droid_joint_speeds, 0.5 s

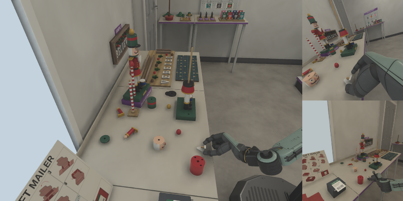R joints -34 -5 77 -67 -71 169, 537 48 24, 82 -2 -57, -2 -100 0, 23, tips 20 27 149, 20 86 150, 8 53 89, -13 48 80. Torso joints 776. Base. Camera 654 651 739, 18 -77 -61, -98 -20 -3

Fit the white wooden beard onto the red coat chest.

[0.01, 0.01, -0.01, 0.00, 0.01, 0.00, 0.90, 0.000, 0.017, 0.000, 0.004, -0.018, 0.000, 0.000, 0.000, 0.000, 0.000, 0.000, 0.000, 0.000, 0.000, 0.000, 0.000]
